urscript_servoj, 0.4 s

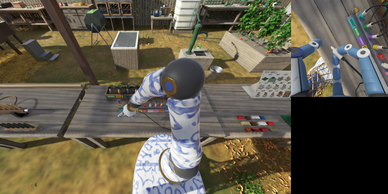R joints -21 20 18 132 28 6 69, 377 290 177, 22 35 -91, 54 -82 -19, 35, tips 0 -53 147, 11 -3 140, -13 -3 141. Torso joints 586. Base. Head 0 51. Camera 16 151 824, 63 0 -78, 0 -100 0
servoj([-0.3744, 0.3471, 0.3066, 2.3120, 0.4820, 0.1094, 1.1967])
rq_move(192)
set_thumb([0.000, -0.053, 0.147])
set_index([0.011, -0.003, 0.140])
set_middle([-0.013, -0.003, 0.141])
set_torso([0.586])
set_base([0.000, 0.000, 0.0000])
set_head([-0.0048, 0.8927])

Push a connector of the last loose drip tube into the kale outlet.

servoj([-1.2204, 0.4189, -0.5881, 2.2684, 0.0977, 0.1155, 1.4275])
rq_move(196)
set_index([-0.010, -0.004, 0.128])
set_middle([0.009, -0.004, 0.128])
set_base([0.000, 0.000, 0.0001])
set_head([-0.0037, 0.8926])
